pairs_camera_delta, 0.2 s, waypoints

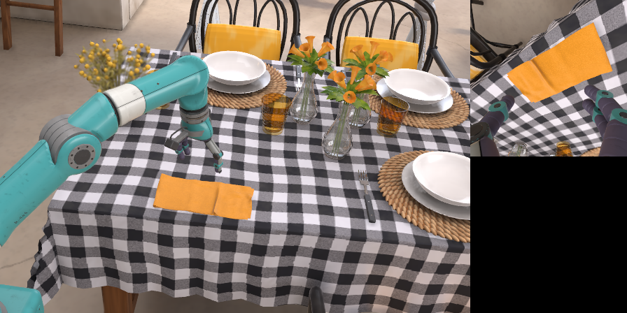R -77 8 1200, 5 74 67, -82 -35 45, 80, tips 0 -47 122, 10 47 123, -10 47 123. Camera 1628, 7 -80 -59

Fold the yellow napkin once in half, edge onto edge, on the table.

done
